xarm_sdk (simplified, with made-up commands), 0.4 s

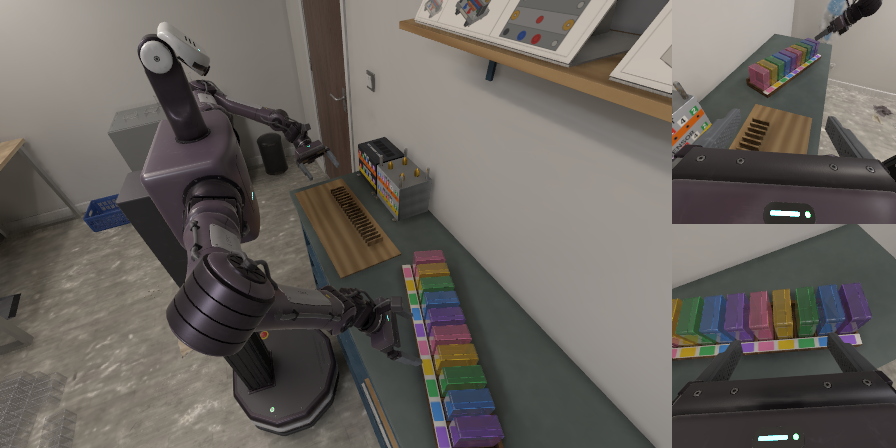R 431 -413 211, 68 -19 -70, -27 -96 0, 109. L 383 249 300, 32 -86 -41, -94 -34 0, 110. Base. Camera 225 -732 943, 13 72 -68, 96 -27 -10
right.set_servo_cartesian([431.0, -412.7, 210.6, 179.7, -45.2, -15.3])
right.set_gripper_position(846)
left.set_servo_cartesian([383.3, 249.3, 300.3, -179.5, -65.8, -70.4])
left.set_gripper_position(850)
base.move(0.0, 0.0, 0.0)

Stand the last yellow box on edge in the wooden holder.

finish()
